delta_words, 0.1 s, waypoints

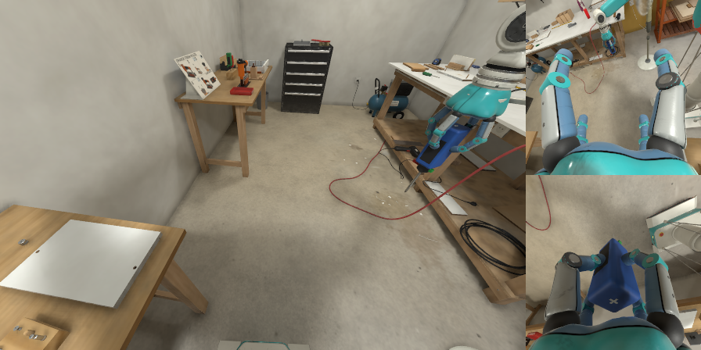R 432 223 363, -1 100 1, -95 0 -30, 34, tips 0 -23 121, 23 0 121, 0 25 122, -24 0 122. L -177 -122 295, 88 47 5, 25 -36 -90, 126, tips 0 73 123, 73 0 123, 0 -73 123, -73 0 123. Base. Head 2 42. Camera 480, 0 67 74, 100 0 0

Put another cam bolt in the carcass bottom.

R right 1 up 1 tipnear 1 close 15t500539470i453500451m501451452r548500454 L left 1 near 1 tipaway 0 B498497528 E498498
